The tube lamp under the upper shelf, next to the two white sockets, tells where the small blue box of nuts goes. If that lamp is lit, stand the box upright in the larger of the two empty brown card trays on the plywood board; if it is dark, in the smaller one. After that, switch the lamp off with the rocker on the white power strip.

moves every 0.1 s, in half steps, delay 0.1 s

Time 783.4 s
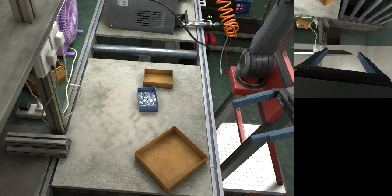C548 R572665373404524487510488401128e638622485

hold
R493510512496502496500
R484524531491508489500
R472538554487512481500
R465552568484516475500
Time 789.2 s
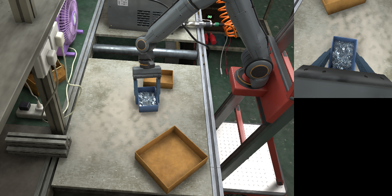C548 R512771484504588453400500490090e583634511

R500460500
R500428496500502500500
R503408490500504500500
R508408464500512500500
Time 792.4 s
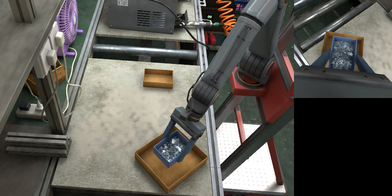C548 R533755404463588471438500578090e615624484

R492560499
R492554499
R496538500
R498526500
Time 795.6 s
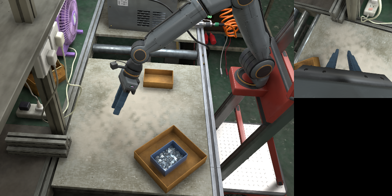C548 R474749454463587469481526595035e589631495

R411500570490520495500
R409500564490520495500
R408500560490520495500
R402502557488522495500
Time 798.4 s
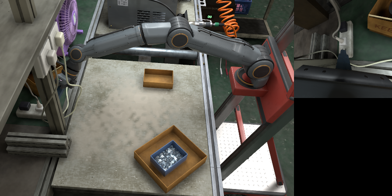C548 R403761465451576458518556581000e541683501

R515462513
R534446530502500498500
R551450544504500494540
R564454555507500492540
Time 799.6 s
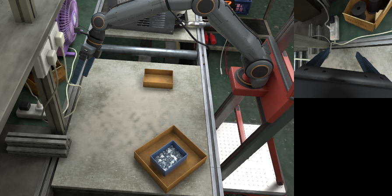C548 R435741492460585466524545586121e563650511

hold
hold
hold
hold
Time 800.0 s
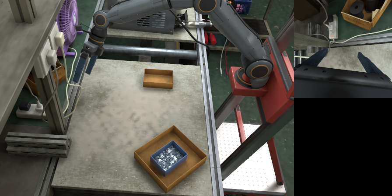C548 R437740494461586467524544586128e565648511

hold
hold
hold
hold
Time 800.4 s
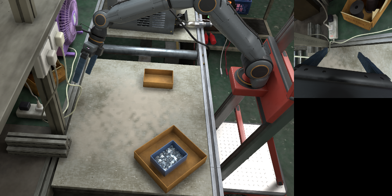C548 R437740494461586467524544586128e565648511

hold
hold
hold
hold
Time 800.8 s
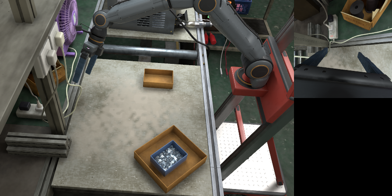C548 R437740494461586467524544586128e565648511

done
